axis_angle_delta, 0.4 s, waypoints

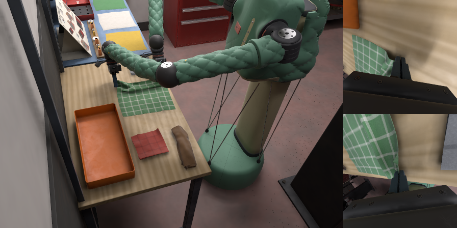R 540 -162 871, 0 47 -88, 0 -88 -47, 2. L 810 -162 871, 0 47 -88, 0 -88 -47, 2. Base. Camera 966 1176 2011, -25 -65 -72, -95 31 5

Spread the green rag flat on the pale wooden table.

right position: -0.2 -1.2 0.1; rotation: 1.00 0.00 -0.08 2.6; gripper: 0.0
left position: 0.1 -1.2 0.1; rotation: 1.00 -0.01 0.00 2.5; gripper: 0.0
base: 0.0 0.0 0.0
